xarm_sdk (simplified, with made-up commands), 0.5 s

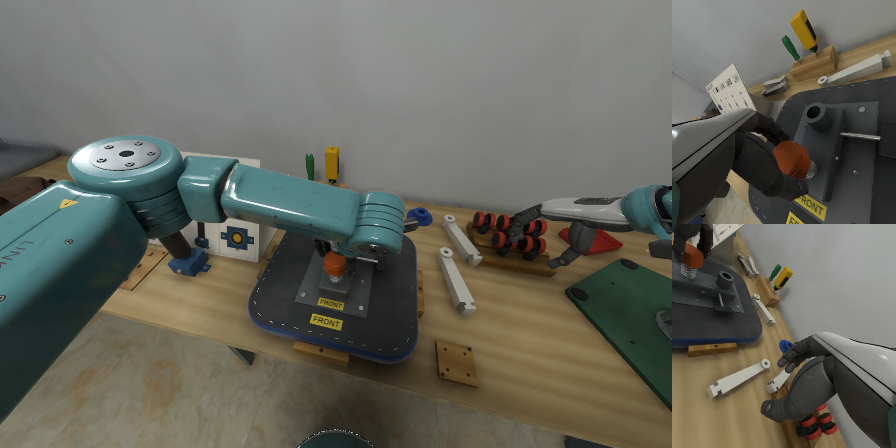R 440 -375 1012, 0 0 -100, 92 39 0, 54, tips 15 12 124, 24 81 126, 7 82 125. L 461 3 940, 0 0 -100, -77 -64 0, 62, tips 15 -8 125, 24 -86 126, 6 -85 125. Base. Camera 162 1 1338, 72 1 -69, 1 -100 0
right.set_servo_cartesian([439.7, -375.4, 1011.7, 180.0, 0.1, 112.9])
right.set_gripper_position(482)
right.move_thumb(15.2, 12.0, 124.2)
right.move_index(24.2, 80.9, 125.7)
right.move_middle(6.7, 81.9, 124.9)
left.set_servo_cartesian([461.0, 3.1, 940.4, 179.8, -0.1, -50.3])
left.set_gripper_position(552)
left.move_thumb(15.0, -8.2, 124.5)
left.move_index(23.8, -85.6, 125.7)
left.move_middle(6.3, -85.5, 125.4)
base.move(0.0, 0.0, 0.0)

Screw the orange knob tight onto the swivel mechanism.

right.set_servo_cartesian([439.6, -375.5, 1011.3, 180.0, 0.0, 112.9])
right.set_gripper_position(481)
right.move_thumb(15.7, 11.5, 124.2)
right.move_index(24.3, 80.9, 125.7)
left.set_servo_cartesian([459.9, 3.4, 941.0, 180.0, 0.1, -22.2])
left.set_gripper_position(378)
left.move_thumb(15.1, -20.1, 124.5)
left.move_index(23.8, -74.2, 125.7)
left.move_middle(6.2, -72.2, 125.5)
